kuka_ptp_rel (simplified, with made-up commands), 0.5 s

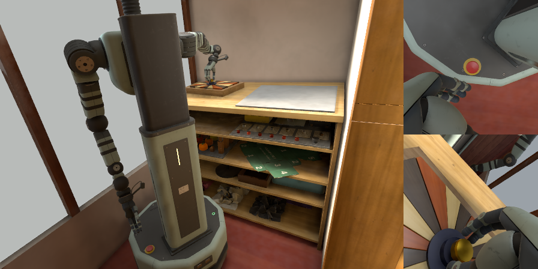R joints 101 43 -7 31 60 -109 147, 381 -548 880, -2 -1 -100, -28 96 -1, 35, tips 12 15 105, 21 63 105, 5 63 105, -8 34 54. L joints 25 3 6 56 4 1 -6, -78 202 419, -92 0 -39, -39 -1 92, 81, tips 13 10 103, 18 -89 104, 3 -90 105, -11 -90 102. Torso joints 690. Base. Camera -874 279 1144, 80 -45 -40, -53 -84 -10

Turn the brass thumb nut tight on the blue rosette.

R: PTP_REL {A1 9.15, A2 -13.94, A3 -14.83, A4 22.03, A5 -19.30, A6 19.50, A7 -25.45}
R: SET_index({index_x -1.0, index_y -0.2, index_z 0.0})
R: SET_ring({ring_x 0.0, ring_y -0.2, ring_z 1.0})
L: PTP_REL {A1 0.10, A2 0.01, A3 0.01, A4 0.24, A5 0.01, A6 0.17, A7 0.01}
